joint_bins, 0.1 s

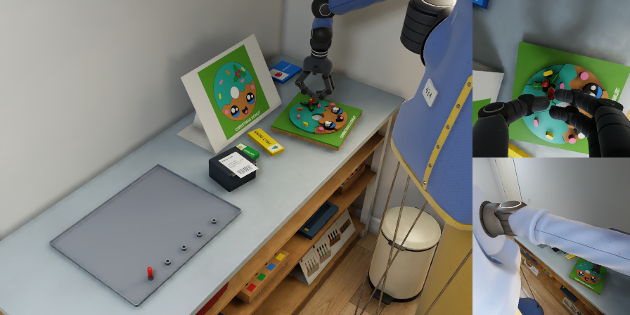R joints 92 128 -116 115 -67 -13 -73, 138 -796 87, 1 -2 -100, -85 53 -2, 2, tips 0 -14 159, 15 13 161, -15 7 159. Torso joints 855. Camera 851 949 1276, -18 -76 -63, -98 22 1

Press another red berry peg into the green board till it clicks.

128 128 126 127 130 127 127 0 128 128 128 128 128 128 128 128 128 128
